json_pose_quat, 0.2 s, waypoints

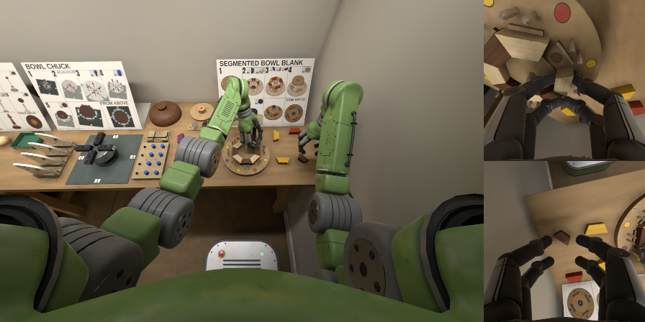R 486 -268 129, 2 -1 -100, 14 99 0, 34, tips 19 -25 146, 18 25 147, -18 25 146, -18 -25 147. L 571 -58 49, -26 -30 -92, 82 -58 -4, 21, tips 18 17 147, 18 -20 147, -18 -8 144, -18 5 144. Base. Head 0 60. Camera 100 -1 708, 49 0 -87, 0 -100 0
{"right": {"position": [0.486, -0.268, 0.129], "rotation": [0.008, 0.073, 0.997, -0.003], "gripper": 0.034, "thumb": [0.019, -0.025, 0.146], "index": [0.018, 0.025, 0.147], "middle": [-0.018, 0.025, 0.146], "ring": [-0.018, -0.025, 0.147]}, "left": {"position": [0.571, -0.058, 0.049], "rotation": [0.076, 0.868, 0.454, -0.187], "gripper": 0.021, "thumb": [0.018, 0.017, 0.147], "index": [0.018, -0.020, 0.147], "middle": [-0.018, -0.008, 0.144], "ring": [-0.018, 0.005, 0.144]}, "base": [0.000, 0.000, 0.000], "head": [0.000, 1.052]}

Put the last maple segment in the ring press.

{"right": {"position": [0.491, -0.271, 0.120], "rotation": [0.034, 0.217, 0.975, -0.013], "gripper": 0.036, "thumb": [0.019, -0.026, 0.146], "index": [0.018, 0.026, 0.147], "middle": [-0.018, 0.026, 0.146], "ring": [-0.018, -0.026, 0.147]}, "left": {"gripper": 0.023, "thumb": [0.018, 0.018, 0.147], "index": [0.018, -0.022, 0.147], "middle": [-0.018, -0.010, 0.144], "ring": [-0.018, 0.007, 0.144]}}
